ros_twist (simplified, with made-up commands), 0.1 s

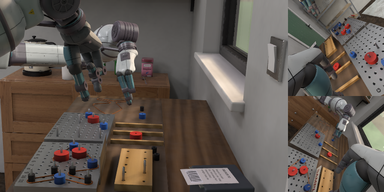R 650 -386 242, 21 -2 -98, 27 96 4, 32, tips 21 22 153, 21 95 155, 8 54 92. L 727 45 108, 21 -4 -98, -2 100 -5, 23, tips 21 -28 153, 23 -88 155, 9 -54 93. Camera 770 -1279 463, 1 97 -25, 100 0 4

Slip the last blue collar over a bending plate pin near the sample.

right_twist: {linear: {x: -0.001, y: 0.000, z: 0.000}, angular: {x: 0.00, y: 0.00, z: 0.00}}
right_gripper: {position: 0.032}
right_thumb: {thumb_x: 0.000, thumb_y: 0.000, thumb_z: 0.000}
right_index: {index_x: 0.000, index_y: 0.000, index_z: 0.000}
right_middle: {middle_x: 0.000, middle_y: 0.000, middle_z: 0.000}
left_twist: {linear: {x: 0.122, y: 0.180, z: -0.078}, angular: {x: 0.00, y: 0.00, z: 0.00}}
left_gripper: {position: 0.023}
left_thumb: {thumb_x: 0.000, thumb_y: 0.000, thumb_z: 0.000}
left_index: {index_x: 0.000, index_y: 0.000, index_z: 0.000}
left_middle: {middle_x: 0.000, middle_y: 0.000, middle_z: 0.000}
